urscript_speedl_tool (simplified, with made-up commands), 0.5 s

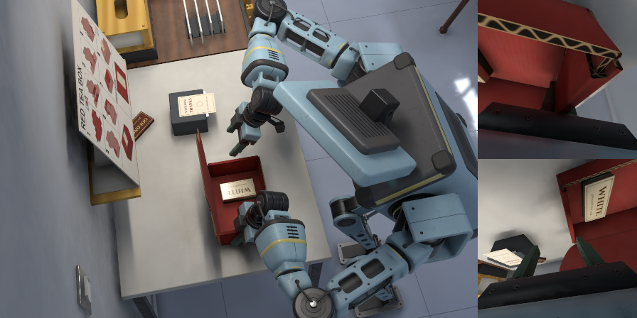R -88 1538 965, -49 87 -5, 10 0 -99, 71. L -84 1642 702, -49 87 -9, 18 0 -98, 9. Base. Camera 2468, -4 86 51, 100 5 0

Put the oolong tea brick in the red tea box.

right: speedl(in_tool([-0.091, -0.231, 0.051, 0.10, -0.02, 0.18]), a=5)
right: rq_move(0)
left: speedl(in_tool([0.000, 0.000, 0.000, 0.00, 0.00, 0.00]), a=5)
left: rq_move(240)
set_base([0.000, 0.000, 0.000])
